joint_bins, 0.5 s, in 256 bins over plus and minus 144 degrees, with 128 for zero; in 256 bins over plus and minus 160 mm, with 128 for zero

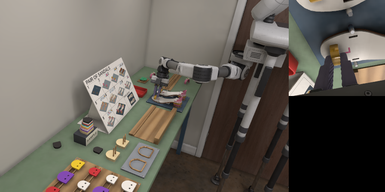R joints -65 97 100 113 -78 -92 42, 691 156 41, 1 34 -94, -100 0 -1, 14. Torso joints 604. Base. Camera 309 1489 761, 29 -83 -47, -92 -38 11

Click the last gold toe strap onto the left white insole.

128 127 129 127 129 129 128 18 127 128 128 128
